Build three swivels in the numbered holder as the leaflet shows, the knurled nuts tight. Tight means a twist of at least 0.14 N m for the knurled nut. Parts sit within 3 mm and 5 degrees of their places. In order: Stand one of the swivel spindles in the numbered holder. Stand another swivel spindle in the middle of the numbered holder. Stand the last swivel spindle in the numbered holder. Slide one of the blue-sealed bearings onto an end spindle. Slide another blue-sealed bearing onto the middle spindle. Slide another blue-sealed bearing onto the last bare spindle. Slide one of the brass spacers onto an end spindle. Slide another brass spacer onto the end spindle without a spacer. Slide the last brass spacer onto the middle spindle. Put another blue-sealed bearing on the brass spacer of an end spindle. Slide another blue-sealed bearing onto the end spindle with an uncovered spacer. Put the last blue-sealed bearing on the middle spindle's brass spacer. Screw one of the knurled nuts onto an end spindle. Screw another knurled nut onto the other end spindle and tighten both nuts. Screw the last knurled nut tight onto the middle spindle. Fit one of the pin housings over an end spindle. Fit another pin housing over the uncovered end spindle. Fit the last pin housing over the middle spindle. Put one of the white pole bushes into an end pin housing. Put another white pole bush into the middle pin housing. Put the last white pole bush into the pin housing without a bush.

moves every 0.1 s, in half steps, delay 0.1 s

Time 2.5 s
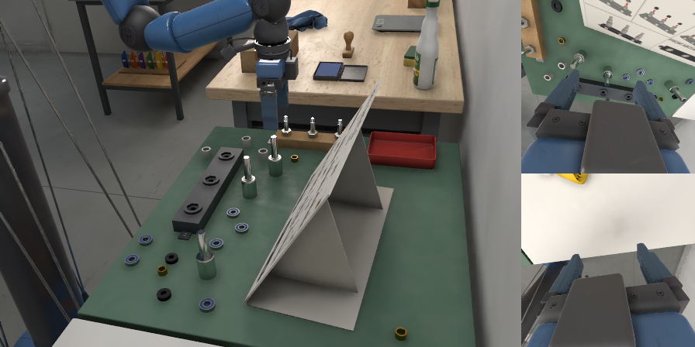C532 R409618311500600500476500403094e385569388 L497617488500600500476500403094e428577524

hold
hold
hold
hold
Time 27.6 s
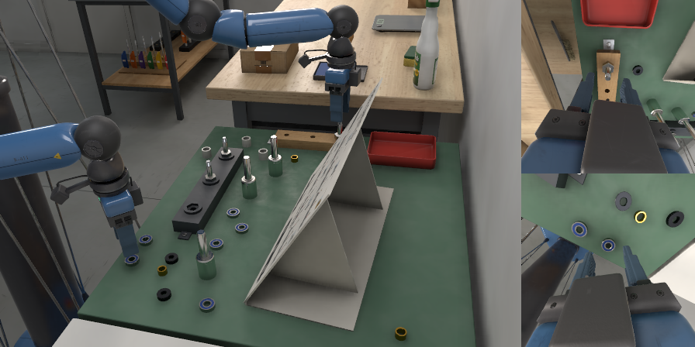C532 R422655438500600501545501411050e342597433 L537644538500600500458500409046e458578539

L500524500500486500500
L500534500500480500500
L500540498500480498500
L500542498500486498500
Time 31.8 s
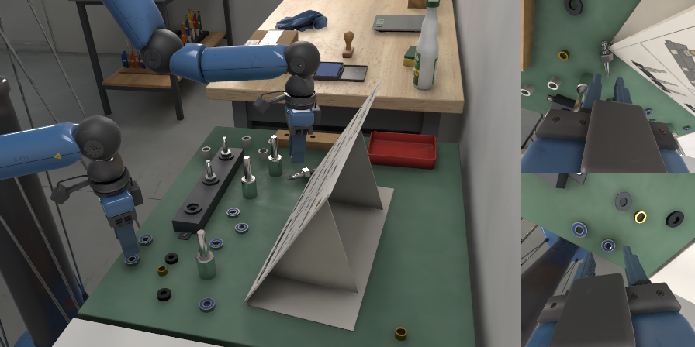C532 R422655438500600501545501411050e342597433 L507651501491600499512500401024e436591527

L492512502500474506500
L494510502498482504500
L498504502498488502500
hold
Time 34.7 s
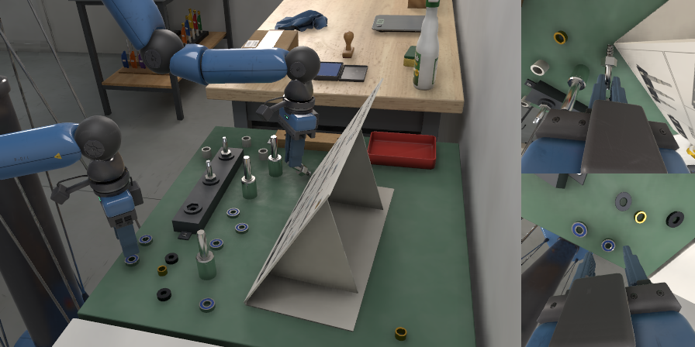C532 R422655438500600501545501411050e342597433 L505653500488599495535500406012e436591527

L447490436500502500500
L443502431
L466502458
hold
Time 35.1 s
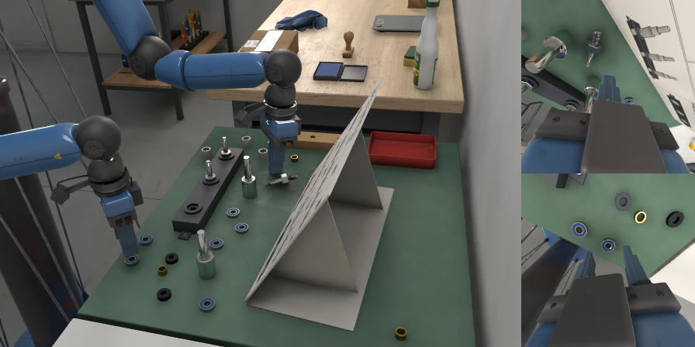C532 R422655438500600501545501411050e342597433 L494650487488599496534500406000e429594524

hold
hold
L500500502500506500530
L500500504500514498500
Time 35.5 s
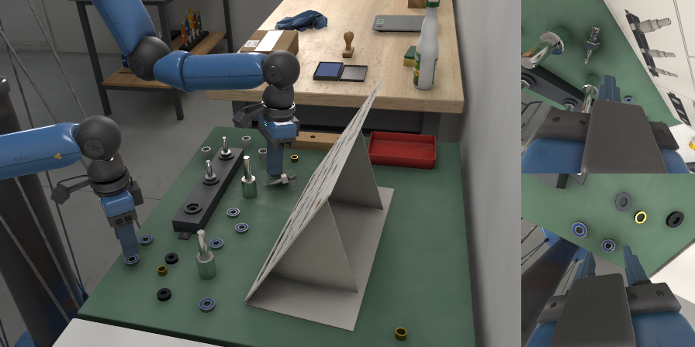C532 R422655438500600501545501411050e342597433 L494650486488599496534500406000e429594524

L500502506500524498500
L502502510502530498500
L504502510502534498500
L504502510500536498500
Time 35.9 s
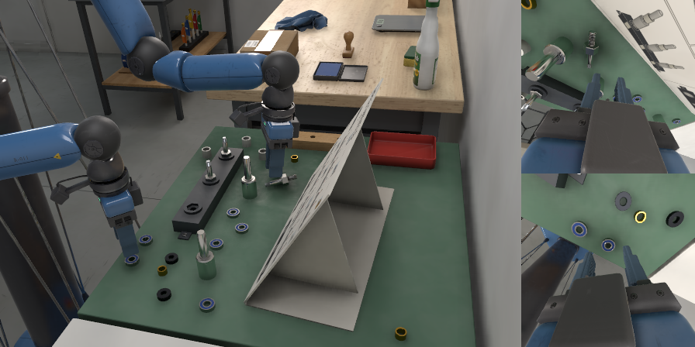C532 R422655438500600501545501411050e342597433 L494650488489599499515500401030e429594524

L503502512500536496500
L503502512500536496500
L502502510500536498500
L502504510500534498500
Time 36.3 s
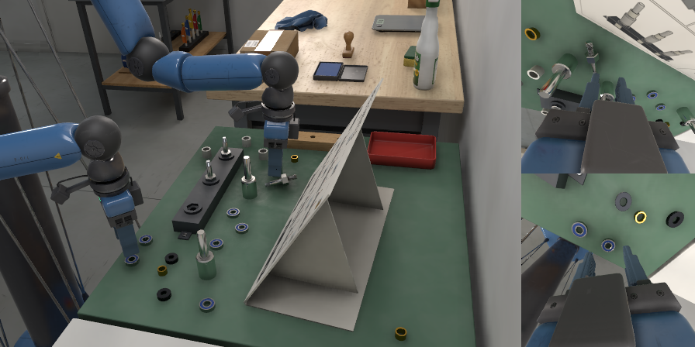C532 R422655438500600501545501411050e342597433 L495651490491600501486500401030e428594524

L504504510498534498500
L504502510498536498500
L504502510500536498500
L504502510500534496500
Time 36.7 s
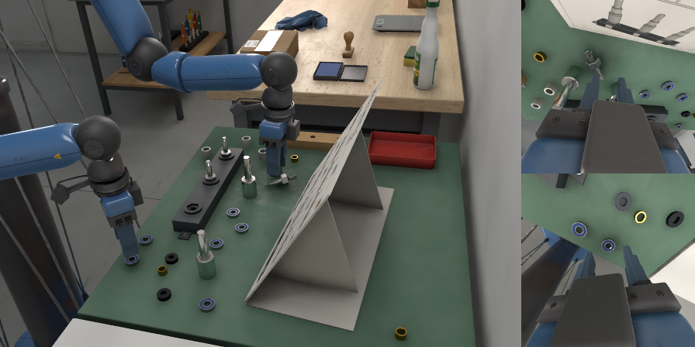C532 R422655438500600501545501411050e342597433 L496652493493600502460500408030e427595525

L502502510498534498500
L502502510498536498500
L504504510498536498500
L504504510498536498500
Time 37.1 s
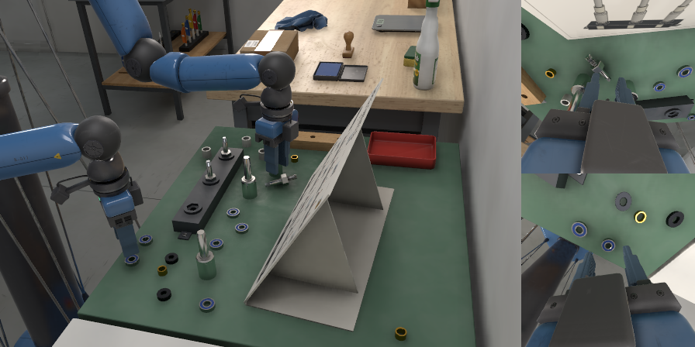C532 R422655438500600501545501411050e342597433 L496652495495600503440500420030e426595526

L504502510498534498500
L502502510498534498540
L502502508498536498540
L504502508498536498540
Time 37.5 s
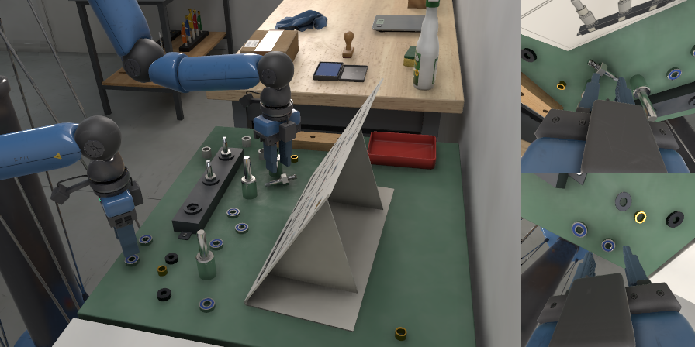C532 R422655438500600501545501411050e342597433 L497653497498600502421499439030e425596527

L504502510498534498540
L502504510498534498540
L502502508498532500536
L502502506498528500500
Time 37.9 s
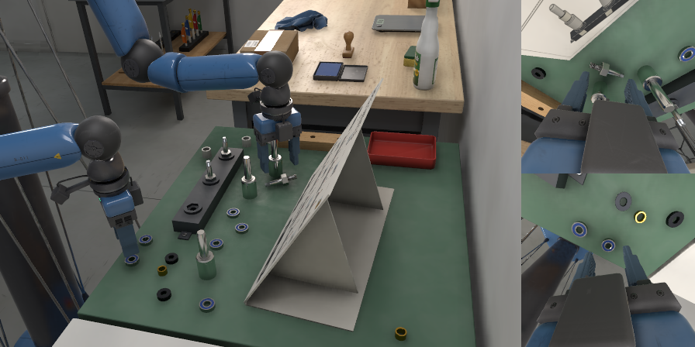C532 R422655438500600501545501411050e342597433 L497654499500600501406500466070e424596528

L502502506500522500500
L500500504500514500500
hold
L500500500500502500500
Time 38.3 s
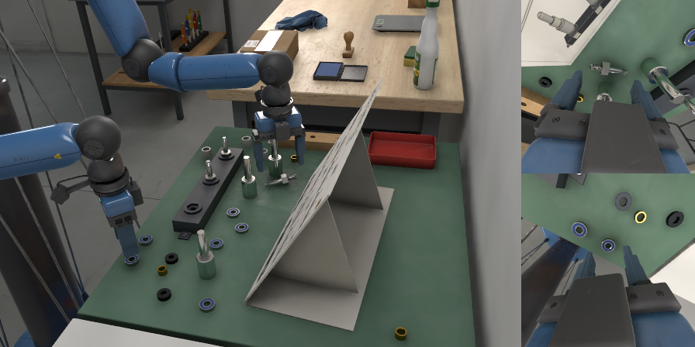C532 R422655438500600501545501411050e342597433 L498654500500600500402500480084e424596529

hold
hold
L500506502500504494500
L500512502501506488500
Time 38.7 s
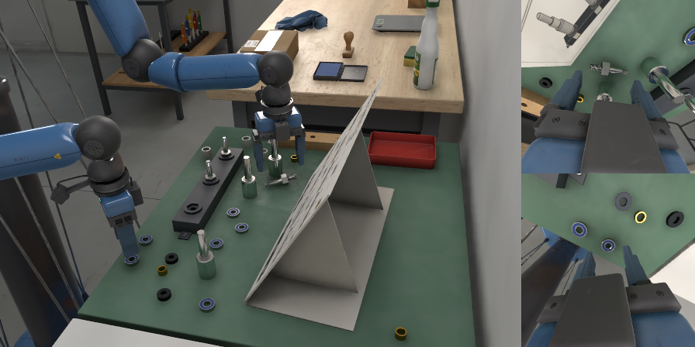C532 R422655438500600501545501411050e342597433 L498654500500600500402500481084e424596529

L500522502503506488500
L502530502503506488500
L500534500
L500532500500502498460
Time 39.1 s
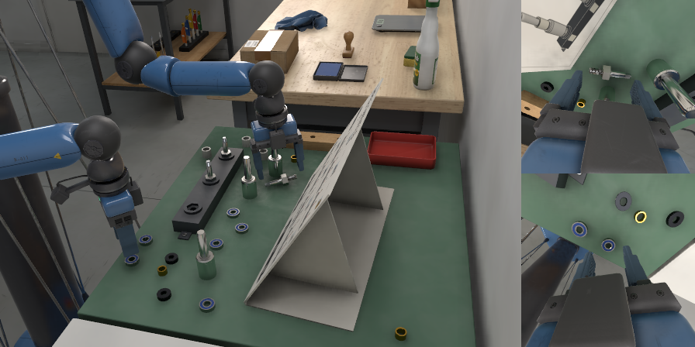C532 R422655438500600501545501411050e342597433 L498660501509600501401509486084e419598530

L500526500500502500460
L500516500500500500460
L500508500500500500460
L500504500500500500490
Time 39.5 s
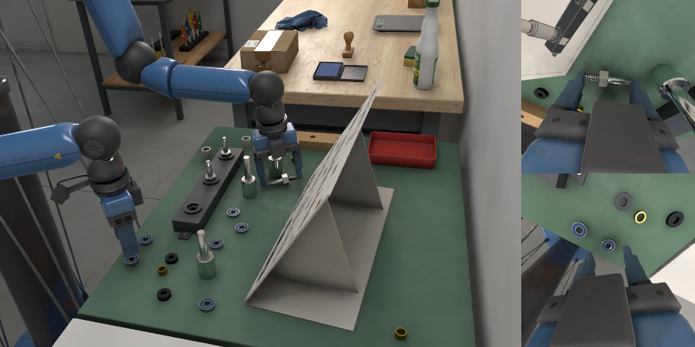C532 R422655438500600501545501411050e342597433 L498664500509600501401509486075e419598530

L500504500500500500490
L500504500500500500490
hold
hold
hold
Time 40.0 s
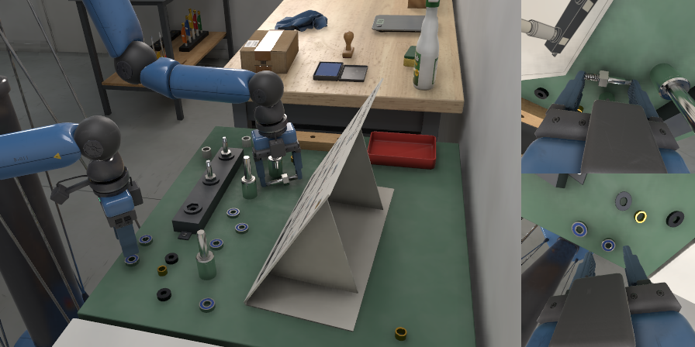C532 R422655438500600501545501411050e342597433 L498664500509600501401509486075e419598530

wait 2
L500486498
L500470496500496500500
L502462492500488500500
L501466486500480502500
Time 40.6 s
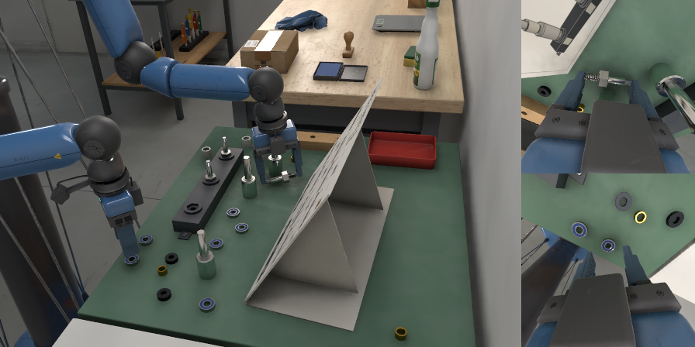C532 R422655438500600501545501411050e342597433 L498661500509600501402509485075e419598530

L501476476498472504500
L503486470498466506500
L502494466498464506500
L500498464498464506500
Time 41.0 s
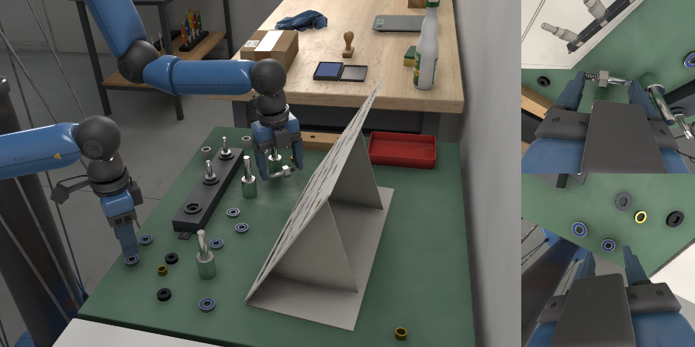C532 R422655438500600501545500411050e342597433 L498656495506600502406507465075e422597528

L494502466496464506500
L487502467496464506500
L481502469496466506500
L479500469494466506500
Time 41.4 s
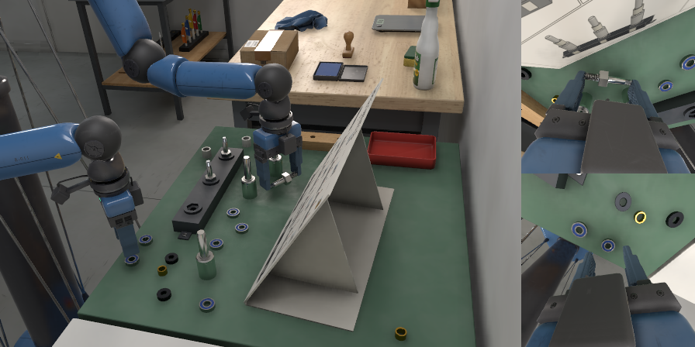C532 R422655438500600501545501411050e342597433 L498656489502600501417502444075e426595524

L477502473494466506500
L479506477494468506500
L481508479494474504500
L483510483494478504500
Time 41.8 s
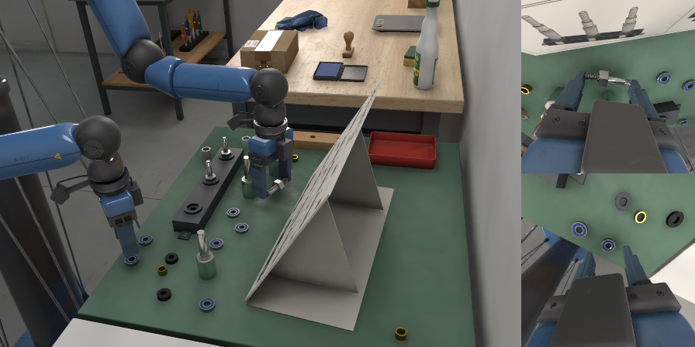C532 R422655438500600501545501411050e342597433 L493657482497600497437496422075e425595523

L487520485496486504500
L488532489496496504500
L494528494
L498520498
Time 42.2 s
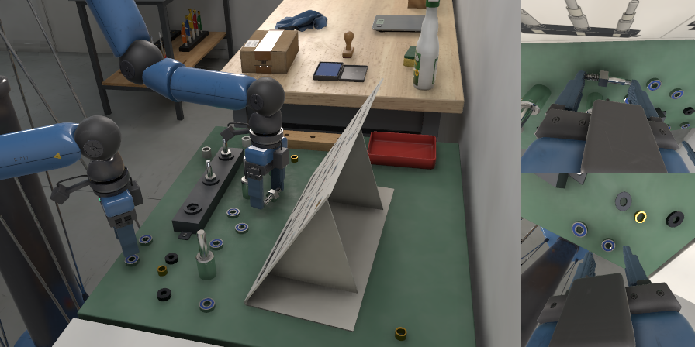C532 R422655438500600501545501411050e342597433 L489662478495600493446491416075e424595523

hold
hold
hold
hold
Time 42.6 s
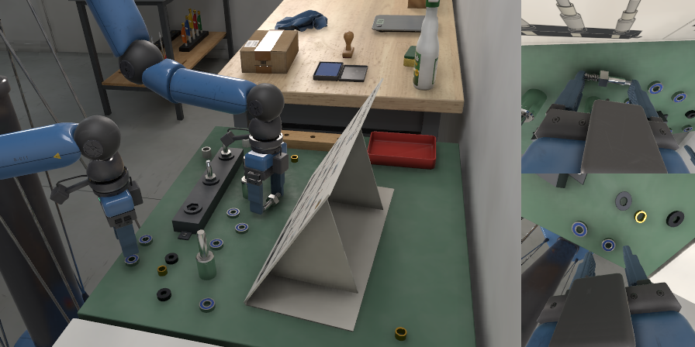C532 R422655438500600501545500411050e342597433 L489664478496600492446491416075e424595523

L502500500500500500500
hold
hold
hold
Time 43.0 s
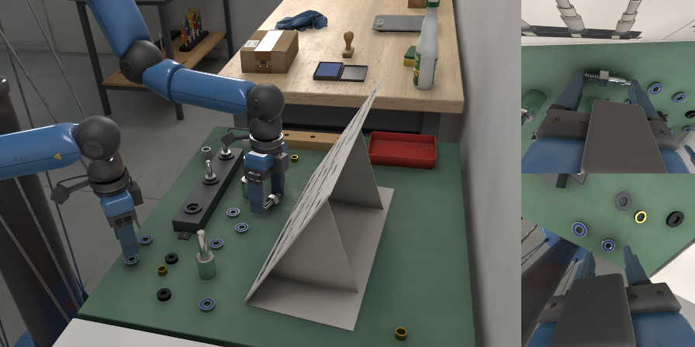C532 R422655438500600501545501411050e342597433 L490664478495600492446491416075e424595523

hold
hold
hold
hold
hold
L500500500500500500510
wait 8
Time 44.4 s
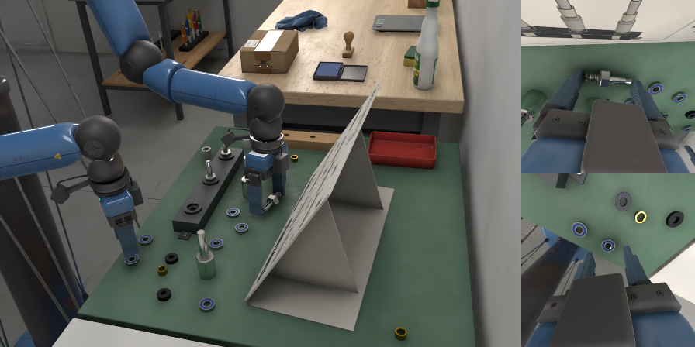C532 R422655438500600501545501411050e342597433 L490664478495600492446491416085e424595523

hold
L498494500
L498486502502500498500
L498476504506500496500
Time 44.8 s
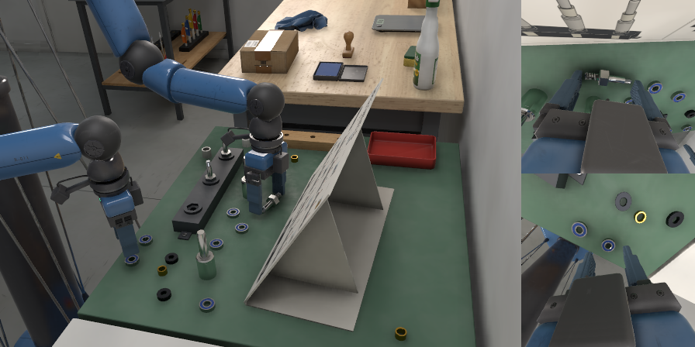C532 R422655438500600501545501411050e342597433 L490664478495600492446491416085e424595523

L500464504508500496500
L500462502508500496500
L502470500508500494500
L500482500
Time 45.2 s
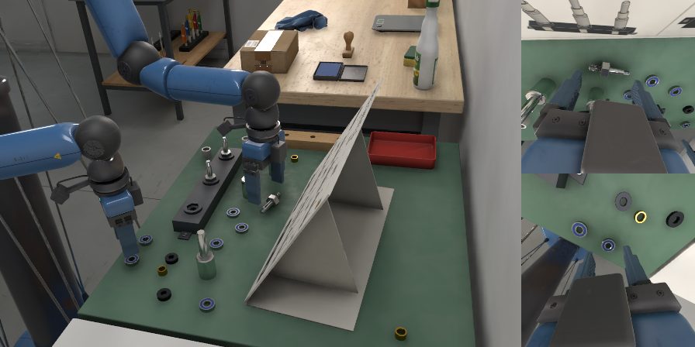C532 R422655438500600501545501411050e342597433 L490656479499600498446498416085e423596523

L500492500
hold
hold
hold
R510494490500496500500 L500498500502506502460
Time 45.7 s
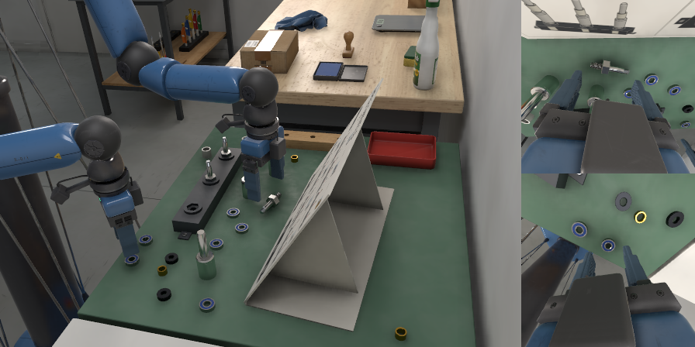C532 R422655438500600501545501411050e342597433 L490655479500600500446500416085e423596523

R527488479500492500500 L498496502504514504460
R548488462500486500500 L498494500506522508460
R564490447500480500500 L498492500510528510500
R575494439498476500500 L498492500512530511500
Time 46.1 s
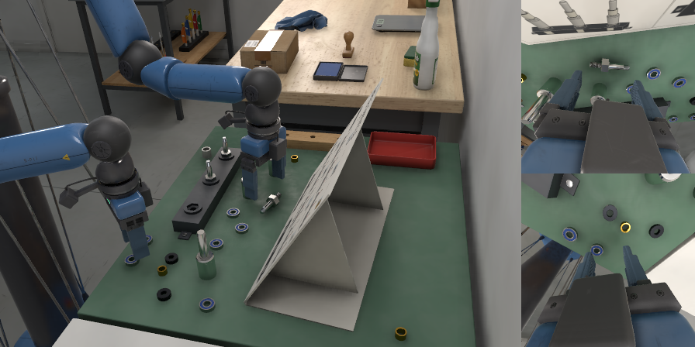C532 R428654434500600501550501414050e348598435 L489654479497600502438500422085e424595521

R579498435498476500500 L496492498512532511460
R581498436500476500500 L496492498512532511472
R579498436500476500500 L496492498514532511500
R577502437498476500500 L496492498514532509500
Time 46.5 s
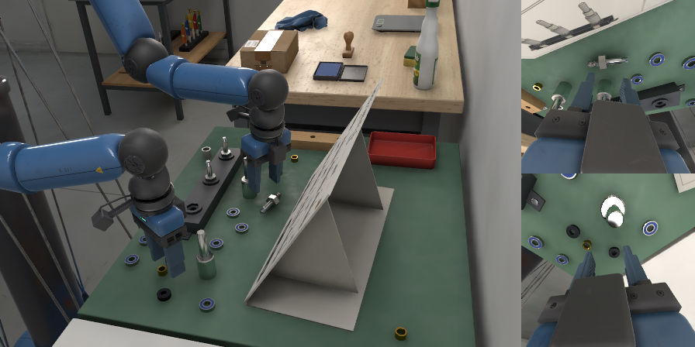C532 R445653420500600501565501424050e367601436 L489652478490599512421500439045e429592517

R571506443498478500500 L496494498514532509500
R552510458498484498500 L498494498514532507500
R531512475498490498500 L498494496514532505500
R515508489 L498494496516532505500
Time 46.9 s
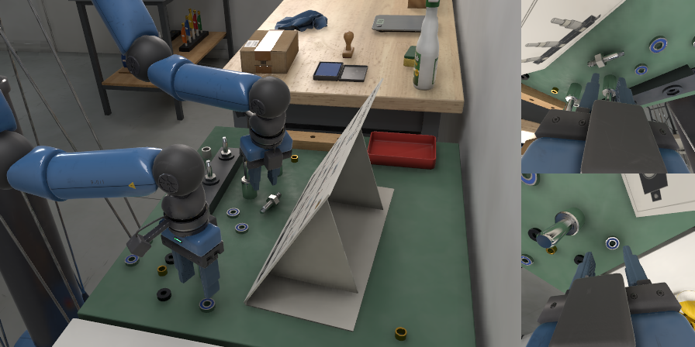C532 R461655407500600501577501436050e384600431 L488651478489596527407500463030e431590512

R504502498500498500500 L496494498516532505500
L498494498514532503500
L500494496516532503500
L500494496516532501500
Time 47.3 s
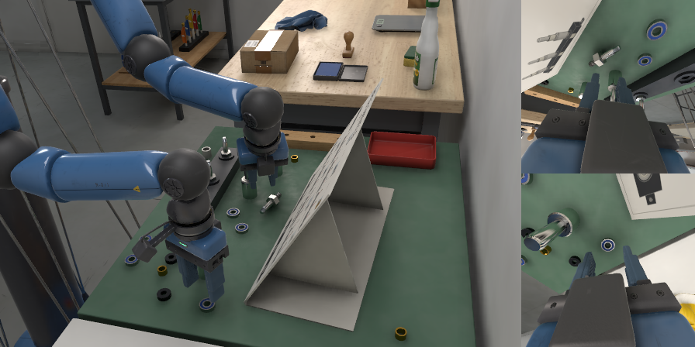C532 R462656406499600501578501438050e386600430 L488650477494592538401500484030e432588508

L500496494516532501500
L500496496516532499500
L502494494514532497500
L502498494514534497500
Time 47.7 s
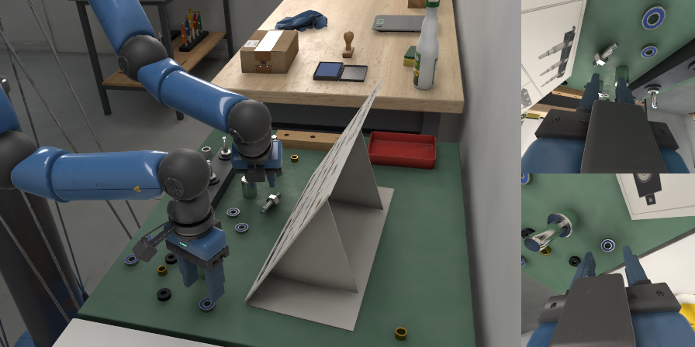C532 R462656406500600501578501438050e386600430 L488649476506586551401500512030e431587504

L502500494516532497500
L502500496516532497500
L504502494514532495500
L504504496512530493500
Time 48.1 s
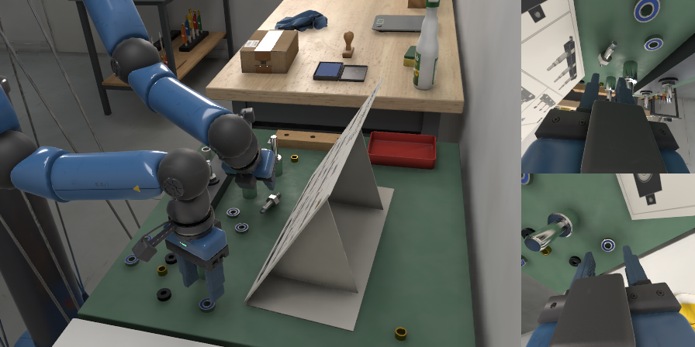C532 R462656406500600500578501438050e386600430 L488648475520580557406500534030e427588502

L502504498510526494500
L502502500508520496500
L502502500506514496500
hold
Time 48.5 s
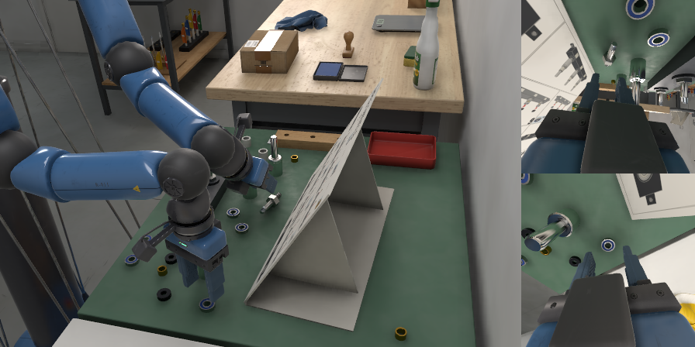C532 R462656406500600501578501438050e386600430 L489649474535574558415500552030e423590504

hold
hold
L500510500
L500522500
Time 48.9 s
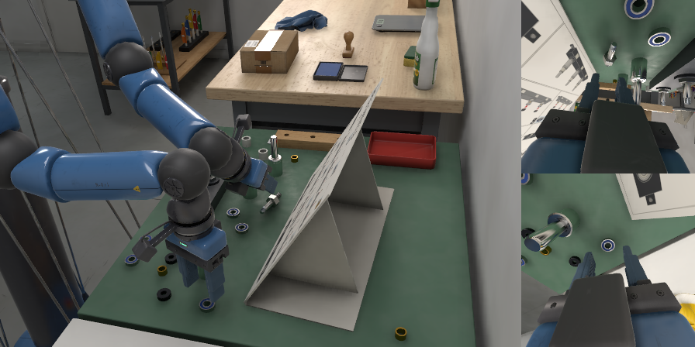C532 R462656406500600501578501438050e386600430 L489649474537573558416500554030e422590504

L500536500
L502546500
L502546500
L500538500498502500470
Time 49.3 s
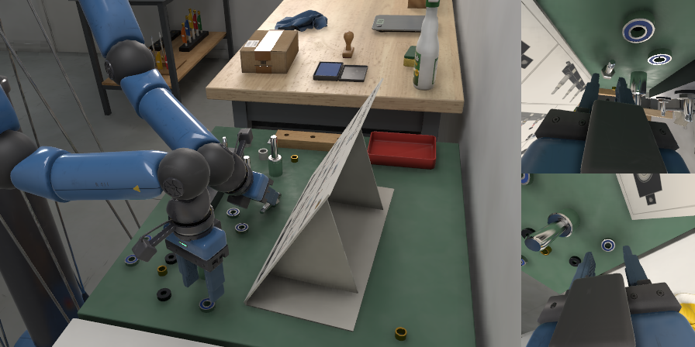C532 R462656406500600500578501438050e386600430 L490658474537573558416500554030e424588502

L498526500
L500514500
L500506500
hold
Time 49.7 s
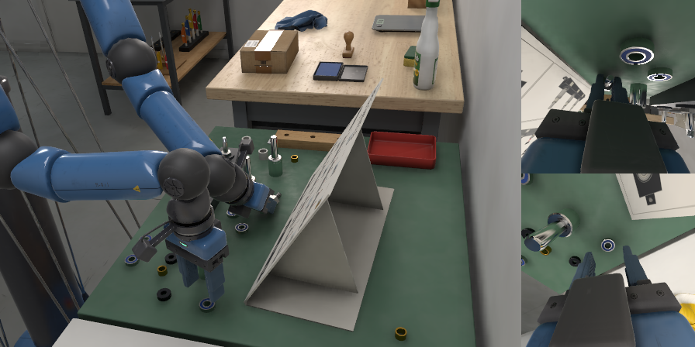C532 R462656406500600501578501438050e386600430 L490663474537573557416500554017e425587500

hold
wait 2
L500482500
L500462500
L498452500496498502500
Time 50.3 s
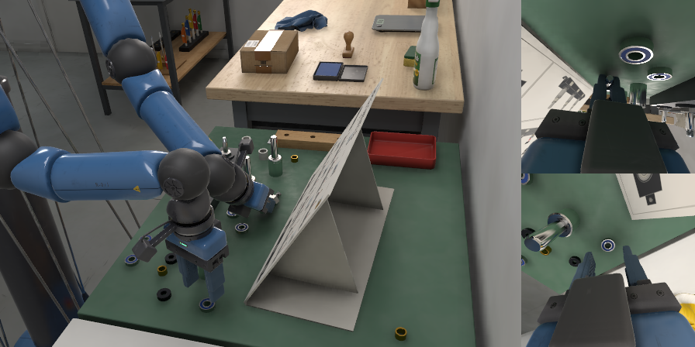C532 R462656406500600501578501438050e386600430 L490662474537573557416500554011e425587500

R498498500 L494454500490496506500
L490462498481496511500
L484472497475494517500
L478476497471494519500
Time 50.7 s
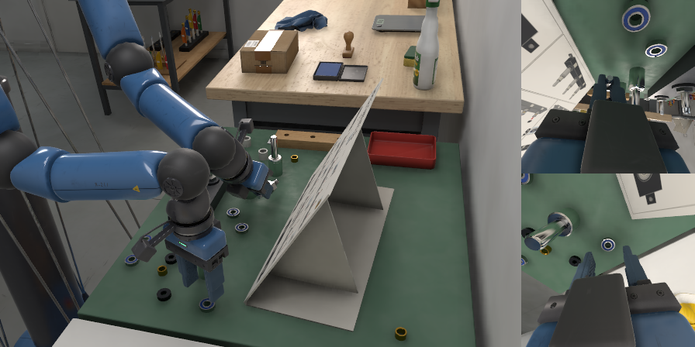C532 R462655406500600501578501438050e386600430 L489653474532580551415501553011e422591506

L474478497471494519500
R500500500 L470482499471492517500
L466484496469492517500
L464486496469494517500
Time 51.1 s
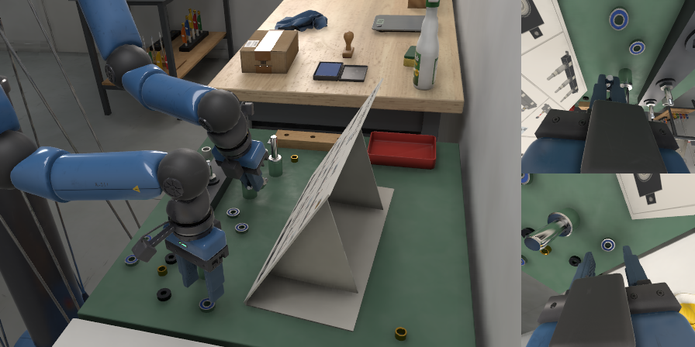C532 R462656406500600501578501438050e386600430 L483648473518593532412500548011e419595514

L464488496469494517500
L464488496469492517500
L464488496467494517500
L462490496467494515500
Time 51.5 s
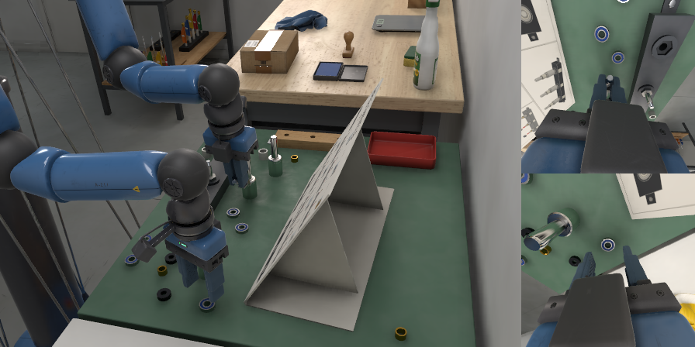C532 R462656406500600501578501438050e386600430 L475645472505599510410500543011e415597522

L462492496469494515500
L462492496469494515500
L464490496467492515500
L464490496467492513500
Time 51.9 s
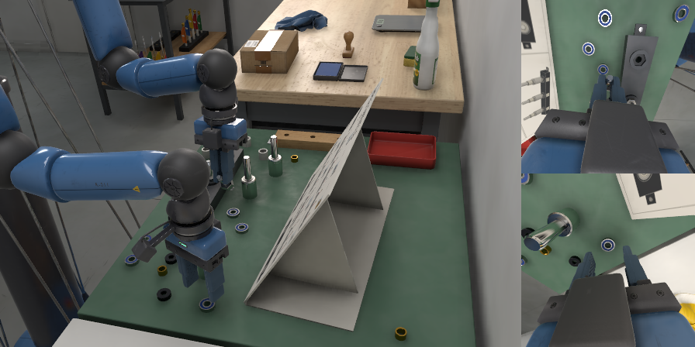C532 R462656406500600501578501438050e386600430 L468643471495599488408500540011e409600529

L464492496467494513500
L462494496465494512500
L462496496465494512500
L464498496467494513500
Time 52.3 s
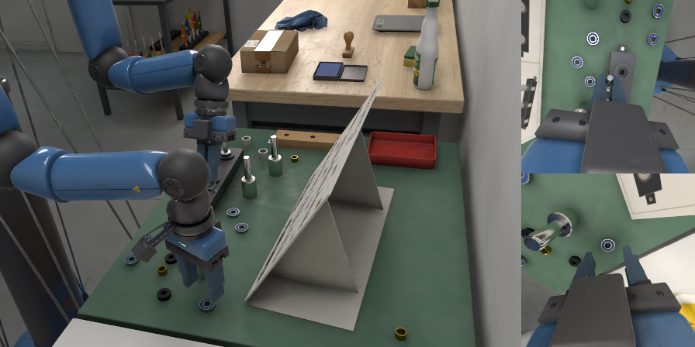C532 R462656406500600501578501438050e386600430 L459642470486591460406500534011e401601537

L468502497467494511500
L474508497470494509500
L480514497472494509500
L488512497480496507500
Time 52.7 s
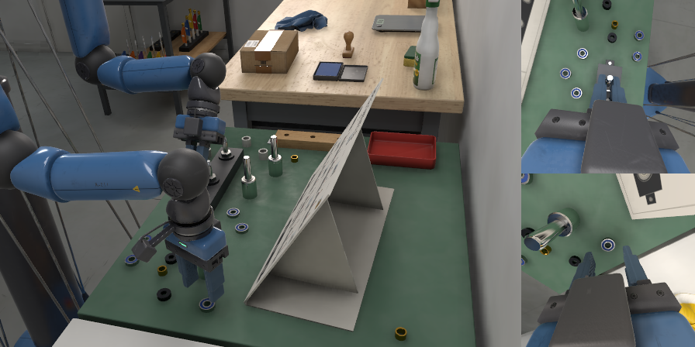C532 R462656406500600501578501438050e386600430 L452642470481577438404501530011e391601542

L496508500488498503500
L500506500494498502500
hold
hold
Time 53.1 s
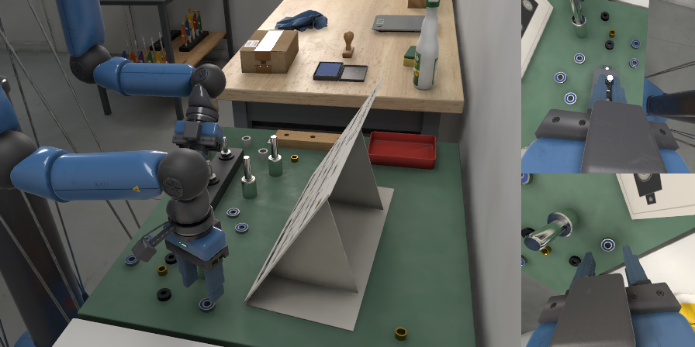C532 R462656406500600501578501438050e386600430 L450644469480568430404500527011e389601543

hold
L500500500
L498504500
L498508500
L498510500
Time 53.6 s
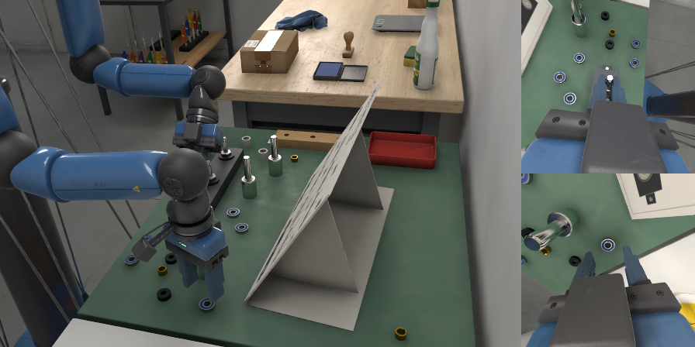C532 R462656406500600501578501438050e386600430 L450645469480568430404500527011e389601543

L500510500
L500508500
L500508500
L500508500
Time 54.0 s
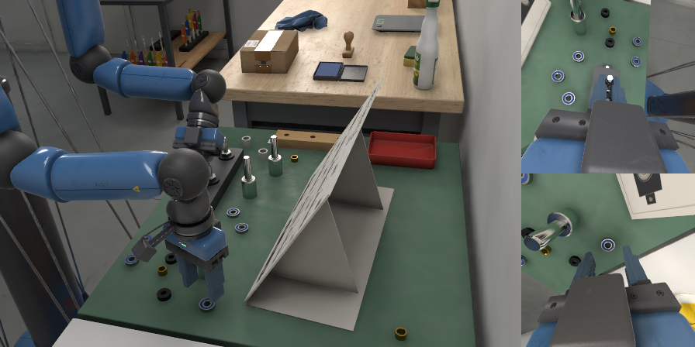C532 R462656406500600501578501438050e386600430 L450647469480568430404500527011e389601543

L500508500
L500510500
L500510502
L500508502
